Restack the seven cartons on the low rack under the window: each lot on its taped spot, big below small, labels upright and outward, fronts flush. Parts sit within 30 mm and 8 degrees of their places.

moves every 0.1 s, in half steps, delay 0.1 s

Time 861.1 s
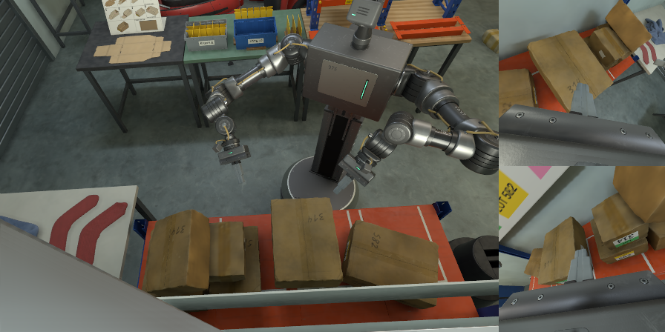C557 R479740392523551417408539499000e454735495 L561731373440569460432484572000e657677371

L500502496 B474501465
R501502492 L502504494 B486501482
B496500492
R503504488502498500500 L503504488 B501500491
B501500481
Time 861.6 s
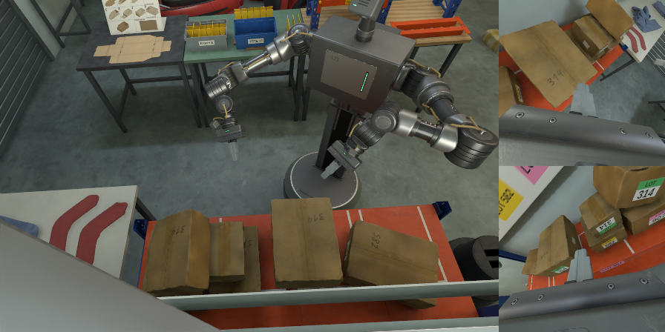C557 R474739411515551416408539508000e459735521 L554731385437569465439484578000e648677375

L496500502 B500500470
R495496510 B500500460
R497496510 B500500452
R498498504 B500500444
B500500438
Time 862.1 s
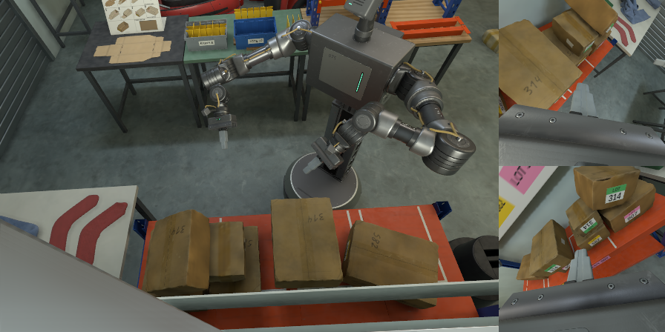C557 R461740430505552415410539519000e460734538 L537731393433569474450484585000e631677372

L500500498 B500500431
B500500426
R500498506498502500500 L498498506 B500500421
B500500417
L500500502 B500500414
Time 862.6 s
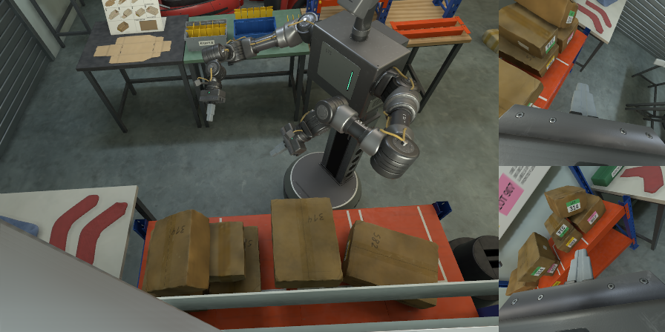C557 R442740470482551416418540542000e469734574 L506731416429569492473484595000e594677371

B500500414
R502500500 B500500414
B500500416
B500500418
B500500421
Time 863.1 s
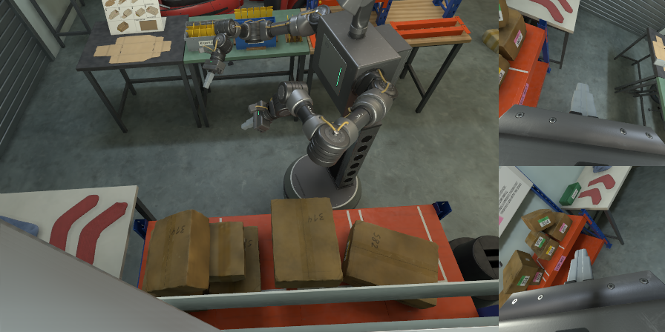C557 R435740522457551425435540565000e492735613 L480731451429570514503484599000e549677382

B500500426
R500500498 B500500433
R500500496 B500500438
B500500446
L500500498 B500500455
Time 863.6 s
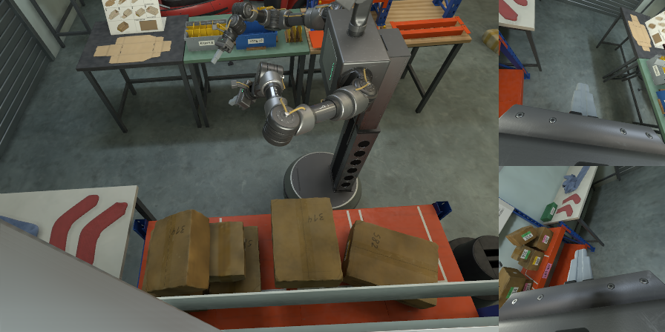C557 R441740565440551438453540579000e520735640 L467731485435570531528484595000e516677402

R500498496 L500500496 B500500464
B500500472
B500500482
R500500496500498500500 L502500496
B503500503
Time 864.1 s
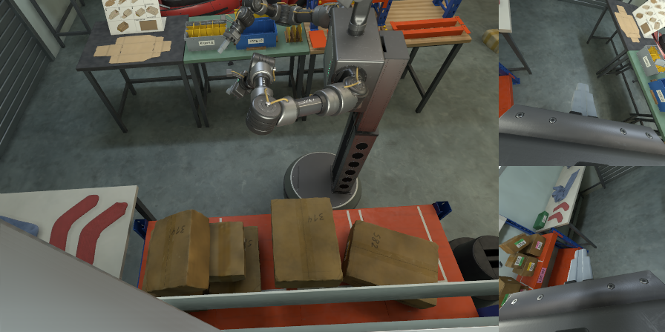C557 R447740582434551445461540583000e536735649 L464731500439569537537484591000e502677413

B510500513
B519501523
R492504497 L492502495 B528501534
R490506495 L490504495 B535502542
B542502549
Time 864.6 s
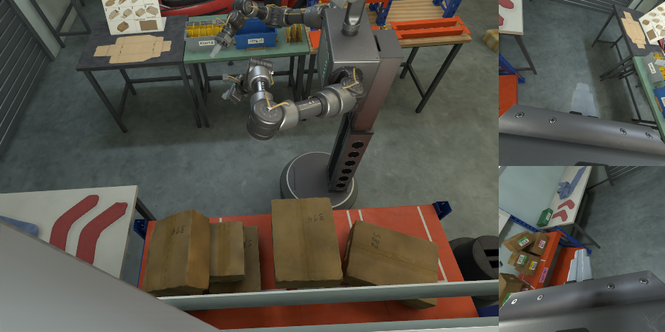C557 R435740570439551439454540580000e521735645 L458731489436569533530484594000e502677407

R496500496 B548503557
R500498496 L502500498 B555503565
L500502496500498500500 B559504572
B564505577
R496502496 B567505581
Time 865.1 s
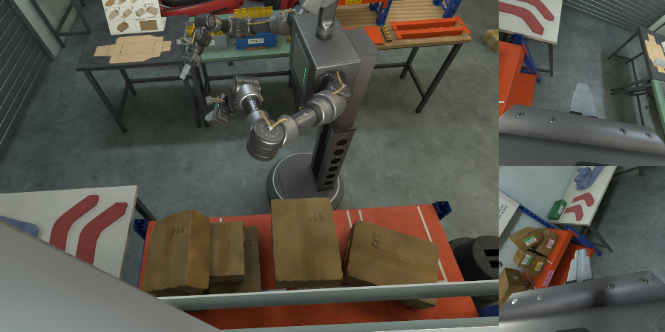C557 R397740523457551426435540565000e458735616 L440731451429569514504484599000e504677382

B568505581
B570506584
B570506586
B570506582
R502500496502500500500 B568505580
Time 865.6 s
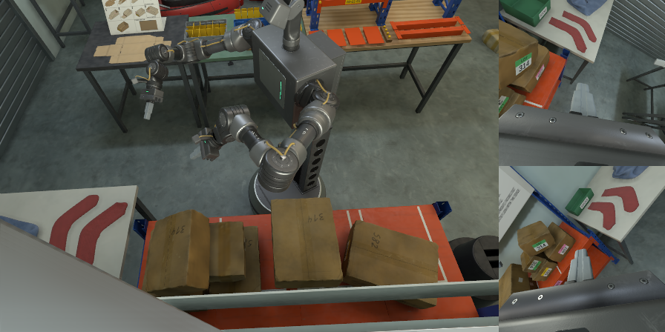C557 R371740464478551417420540545000e410735576 L433731407428569495478484596000e512677361

B565505578
R502498500 B560505572
B555504566
B549504558
L504496504 B543503551
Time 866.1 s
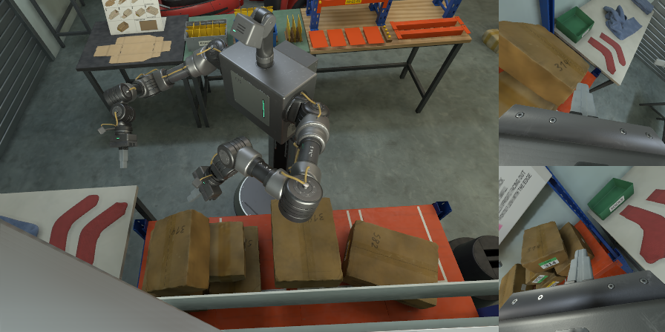C557 R362740402501552415411540523000e369734519 L437732363432570476453484587000e526677340

R502498504 B536503543
R500498504 L500498502 B529502532
B521502523
L501496506 B513501511
R499498510 L499496508
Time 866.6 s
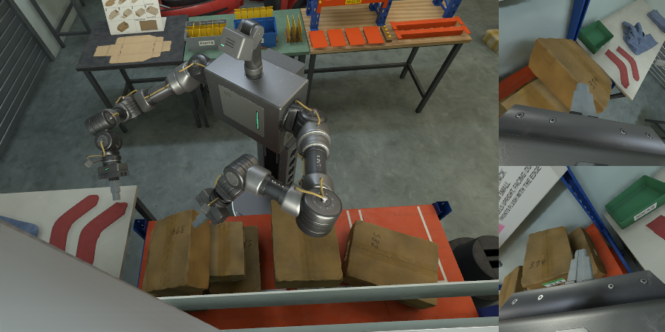C557 R364740370513552416409539511000e354734482 L443732341436570467442484580000e536677329

hold
L500498506
R502498500 L502500502500502500500
hold
hold
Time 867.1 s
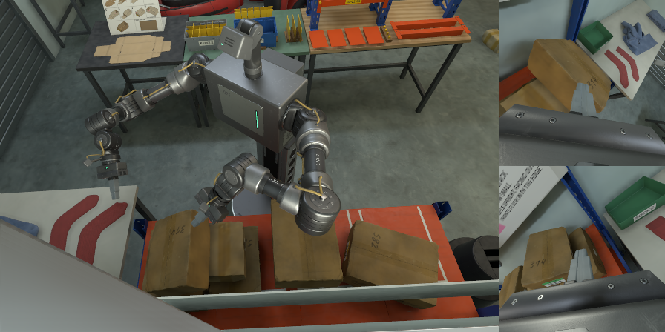C557 R364740372512552415409539511000e354734483 L443731343436569468443484580000e535677329

hold
hold
hold
hold
L500500498
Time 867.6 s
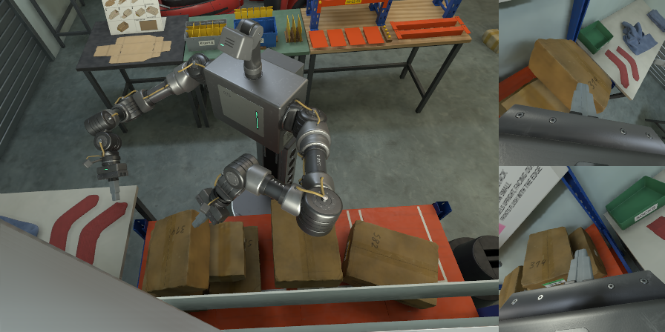C557 R364740371513552415409539511000e354734482 L443731343436569468442484580000e536677329

R502500496
R505500490502498498500 L498500498500494496500
R509502483504494496500 L498500496502488494500e475466512
R515506469504490494500 L495502492503482488500e460446519
R522514458507486493500 L493504487505478486500e450436528
